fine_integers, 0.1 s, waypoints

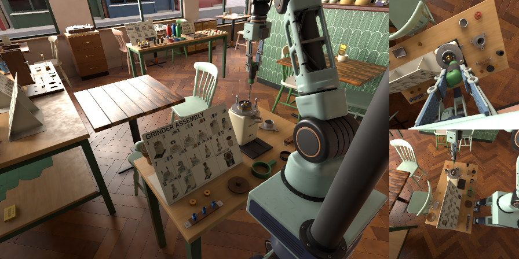R 511 -283 404, -1 0 -100, -15 -99 0, 32. Base. Camera -136 486 734, 68 -46 -57, -58 -82 -3
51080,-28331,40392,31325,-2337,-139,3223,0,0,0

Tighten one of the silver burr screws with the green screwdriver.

51195,-28167,40192,27452,-15361,-73,39,33,-91,8
